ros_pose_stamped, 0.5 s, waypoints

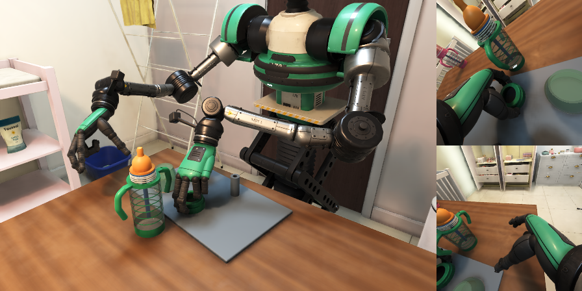R 663 -110 113, 0 64 -77, 100 1 1, 96, tips 15 -12 123, 23 106 124, 6 106 125, -10 40 67, -21 39 59. L 543 75 28, 0 -1 -100, -92 -39 0, 61, tips 15 -10 124, 24 -86 126, 6 -86 125, -10 -40 63, -21 -39 57. Base. Camera 920 577 461, -62 -66 -42, -73 69 -1
right_pose: {position: {x: 0.6628, y: -0.1098, z: 0.1127}, orientation: {x: -0.661, y: -0.668, z: -0.243, w: 0.240}}
right_gripper: {position: 0.0960}
right_thumb: {thumb_x: 0.0150, thumb_y: -0.0123, thumb_z: 0.1230}
right_index: {index_x: 0.0232, index_y: 0.1055, index_z: 0.1243}
right_middle: {middle_x: 0.0061, middle_y: 0.1063, middle_z: 0.1253}
right_ring: {ring_x: -0.0101, ring_y: 0.0399, ring_z: 0.0666}
right_little: {little_x: -0.0210, little_y: 0.0391, little_z: 0.0593}
left_pose: {position: {x: 0.5431, y: 0.0750, z: 0.0276}, orientation: {x: 0.832, y: -0.554, z: 0.003, w: 0.002}}
left_gripper: {position: 0.0609}
left_thumb: {thumb_x: 0.0151, thumb_y: -0.0098, thumb_z: 0.1244}
left_index: {index_x: 0.0237, index_y: -0.0857, index_z: 0.1255}
left_middle: {middle_x: 0.0062, middle_y: -0.0857, middle_z: 0.1254}
left_ring: {ring_x: -0.0097, ring_y: -0.0398, ring_z: 0.0627}
left_little: {little_x: -0.0207, little_y: -0.0392, little_z: 0.0567}
base: {forward: 0.0000, left: 0.0000, turn_left: 0.000}

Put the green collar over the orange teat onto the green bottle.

right_pose: {position: {x: 0.6620, y: -0.0946, z: 0.1043}, orientation: {x: -0.658, y: -0.664, z: -0.251, w: 0.250}}
right_gripper: {position: 0.0871}
right_thumb: {thumb_x: 0.0151, thumb_y: -0.0030, thumb_z: 0.1241}
right_index: {index_x: 0.0237, index_y: 0.0972, index_z: 0.1255}
right_middle: {middle_x: 0.0061, middle_y: 0.0970, middle_z: 0.1253}
right_ring: {ring_x: -0.0103, ring_y: 0.0403, ring_z: 0.0665}
right_little: {little_x: -0.0207, little_y: 0.0391, little_z: 0.0593}
left_pose: {position: {x: 0.5444, y: 0.0800, z: 0.0397}, orientation: {x: 0.836, y: -0.549, z: 0.003, w: 0.003}}
left_gripper: {position: 0.0462}
left_thumb: {thumb_x: 0.0167, thumb_y: -0.0307, thumb_z: 0.1222}
left_index: {index_x: 0.0227, index_y: -0.0735, index_z: 0.1244}
left_middle: {middle_x: 0.0062, middle_y: -0.0753, middle_z: 0.1237}
left_ring: {ring_x: -0.0095, ring_y: -0.0401, ring_z: 0.0574}
left_little: {little_x: -0.0208, little_y: -0.0398, little_z: 0.0525}
base: {forward: 0.0000, left: 0.0001, turn_left: 0.000}
